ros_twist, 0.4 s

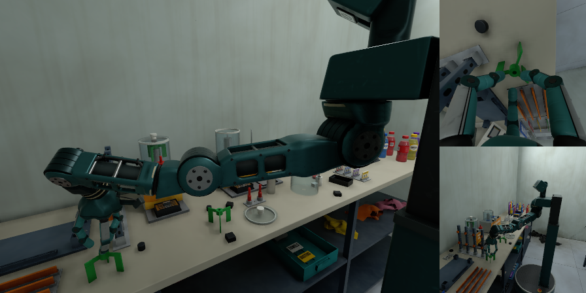R 372 540 89, 8 15 -99, -66 75 6, 33, tips 0 -25 152, 21 12 152, -21 12 153. Base. Camera -185 466 452, 86 -45 -24, -47 -88 -4

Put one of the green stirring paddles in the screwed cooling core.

twist: {linear: {x: -0.010, y: -0.007, z: -0.019}, angular: {x: 0.00, y: 0.00, z: 0.00}}
gripper: {position: 0.033}
thumb: {thumb_x: 0.000, thumb_y: 0.000, thumb_z: 0.000}
index: {index_x: 0.000, index_y: 0.000, index_z: 0.000}
middle: {middle_x: 0.000, middle_y: 0.000, middle_z: 0.000}
cmd_vel: {linear: {x: 0.000, y: 0.000}, angular: {z: 0.000}}
